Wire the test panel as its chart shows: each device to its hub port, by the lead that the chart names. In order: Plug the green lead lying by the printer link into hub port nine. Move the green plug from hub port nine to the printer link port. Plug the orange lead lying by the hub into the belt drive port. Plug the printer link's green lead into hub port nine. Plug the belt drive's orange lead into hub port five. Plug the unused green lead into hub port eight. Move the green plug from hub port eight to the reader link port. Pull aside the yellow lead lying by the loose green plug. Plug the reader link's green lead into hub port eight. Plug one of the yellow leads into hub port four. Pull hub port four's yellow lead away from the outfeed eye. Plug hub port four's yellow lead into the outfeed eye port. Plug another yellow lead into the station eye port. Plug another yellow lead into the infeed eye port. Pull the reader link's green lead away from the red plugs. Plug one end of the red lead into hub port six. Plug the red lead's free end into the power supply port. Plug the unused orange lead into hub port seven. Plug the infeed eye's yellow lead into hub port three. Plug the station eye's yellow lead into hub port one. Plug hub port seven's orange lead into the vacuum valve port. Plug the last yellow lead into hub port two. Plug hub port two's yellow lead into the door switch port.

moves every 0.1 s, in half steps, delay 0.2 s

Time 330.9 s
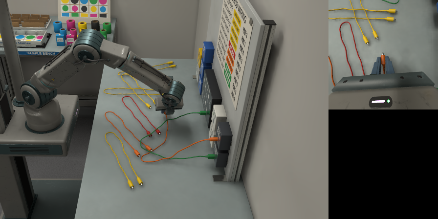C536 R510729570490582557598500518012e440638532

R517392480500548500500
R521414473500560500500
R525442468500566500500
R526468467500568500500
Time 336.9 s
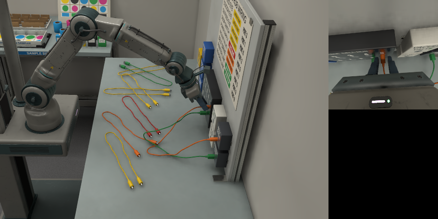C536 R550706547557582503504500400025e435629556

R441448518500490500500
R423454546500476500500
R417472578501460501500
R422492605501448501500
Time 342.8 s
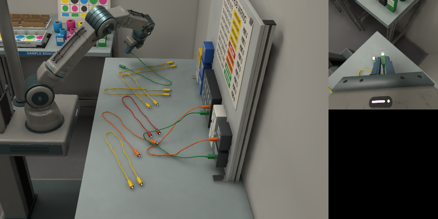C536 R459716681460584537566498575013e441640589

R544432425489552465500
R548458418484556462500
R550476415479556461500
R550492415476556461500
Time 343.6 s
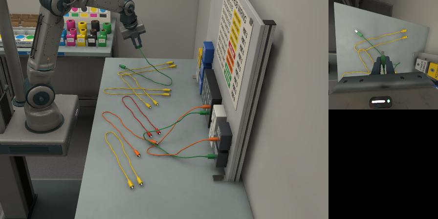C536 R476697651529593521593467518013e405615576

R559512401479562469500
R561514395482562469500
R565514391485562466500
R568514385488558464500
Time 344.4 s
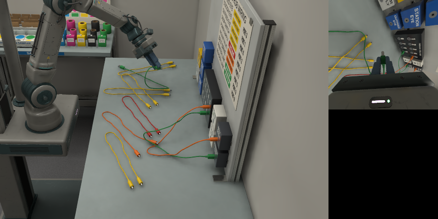C536 R502702608561570464558429460013e406617582

R572514381483526457500
R574520388478522459500
R575528398472518465500
R577538416467516474500
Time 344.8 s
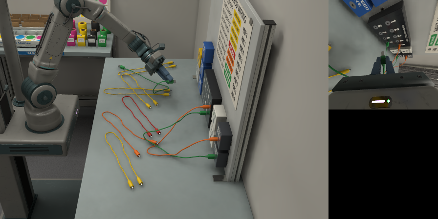C536 R516704584568547444524413457013e414621586

R578546436466516481500
R571552460467514488500
R563554477472512492500
R548546490476508496500
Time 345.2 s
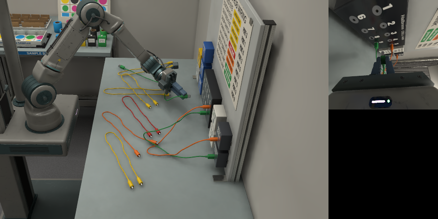C536 R532712568566522428504403475013e431634596

R535538498482506499500
R521524501489504500500
R513516501494502500500
R507506501
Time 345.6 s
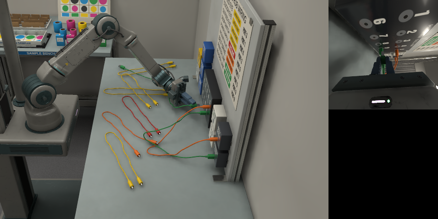C536 R541721566562509422501401489013e444650603

R503502500
hold
hold
R500500500
hold
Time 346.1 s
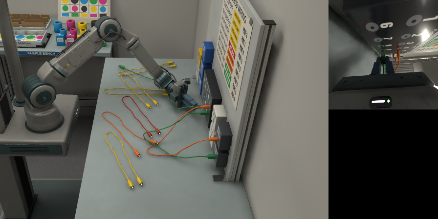C536 R542722566562508422501400491013e446654604

hold
R506502503493502499500
R511504505487502499500
R514506505487502499500
R513502504490500499500
R511500503
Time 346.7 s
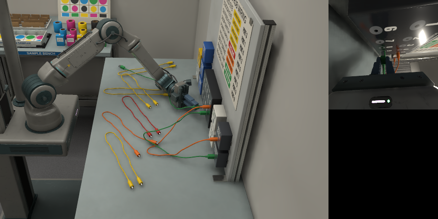C536 R544723567561503421500400496013e448657605

R510500501
R510500498
R510500498
R513500501
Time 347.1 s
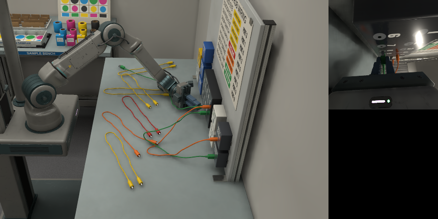C536 R546723567561500421500400499013e449660606

R513500501
hold
hold
hold
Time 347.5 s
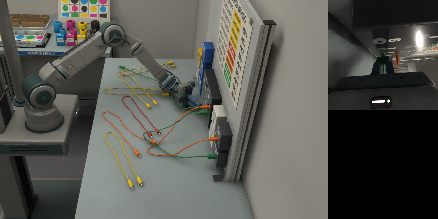C536 R548723567561500420500400499013e450661606

R513500498
R523500497
R525500497
R523500497
hold
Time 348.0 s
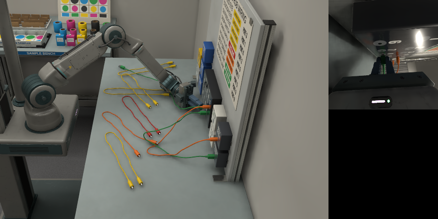C536 R549723567560500420500400499013e451662606

hold
R507500498
R501500499
R500500500
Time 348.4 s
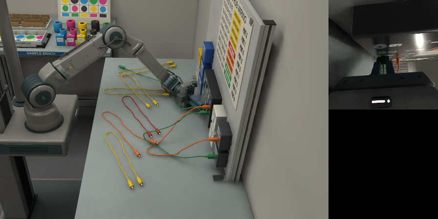C536 R550723567560500420500400499013e451663606

hold
hold
R501500499500500500516
R500500500
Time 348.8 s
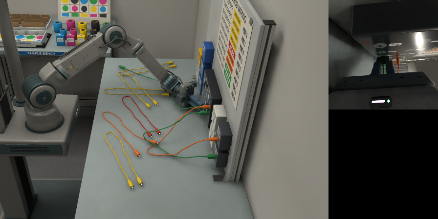C536 R550723567561500421500400499013e451662606

R500500500510500498500
R499500501524500501500
R500498500544500503500
R499500499561500503500
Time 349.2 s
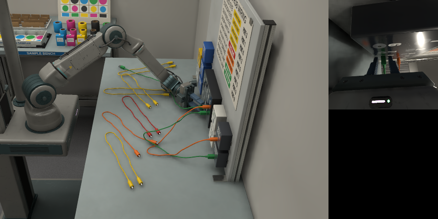C536 R550723568561504421499400495029e451662605

R499498499575500502500
R499500499582500504500
R498500496584500505500
R499500499584500505500
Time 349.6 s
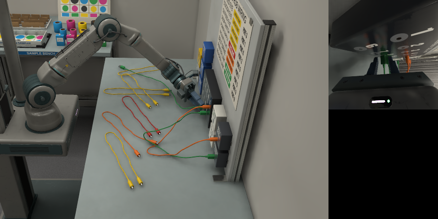C536 R549723568560538430501412453029e447649595

R497500500584500505500
R497500500582500504500
R499500499576500504500
R500500500568498504500
